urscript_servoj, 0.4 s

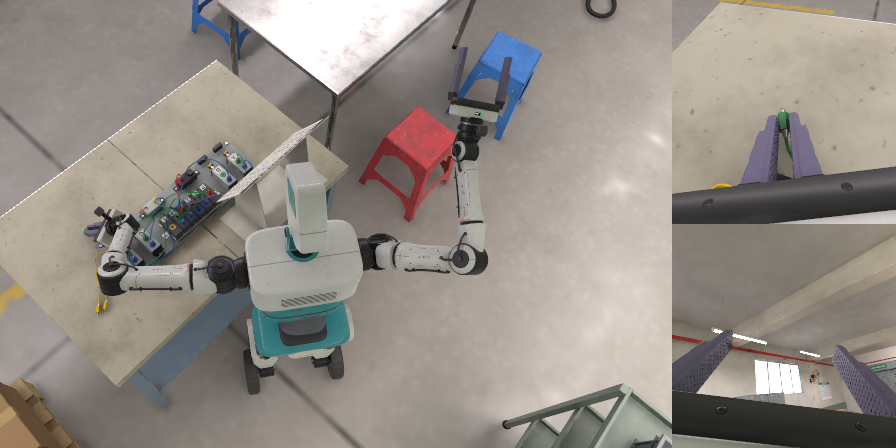R joints 38 144 -17 104 -16 -25 -14, 383 -534 862, 74 -25 62, -13 -96 -23, 128. L joints 80 85 -114 92 30 -55 -73, 430 705 37, 33 66 -68, 90 -43 2, 14. Torso joints 388. Base. Camera -562 187 1995, 41 -18 -90, -19 -98 10
servoj([0.6655, 2.5169, -0.3032, 1.8077, -0.2729, -0.4299, -0.2398]) # right
rq_move(0) # right
servoj([1.4039, 1.4839, -1.9841, 1.6030, 0.5185, -0.9641, -1.2775]) # left
rq_move(227) # left
set_torso([0.388])
set_base([0.000, 0.000, 0.0000])

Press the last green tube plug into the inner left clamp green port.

servoj([0.6666, 2.5165, -0.3038, 1.8079, -0.2734, -0.4298, -0.2398]) # right
servoj([1.5856, 1.5187, -1.7558, 1.5224, 0.8564, -1.1480, -1.6388]) # left
rq_move(255) # left
set_base([0.000, 0.000, 0.0004])
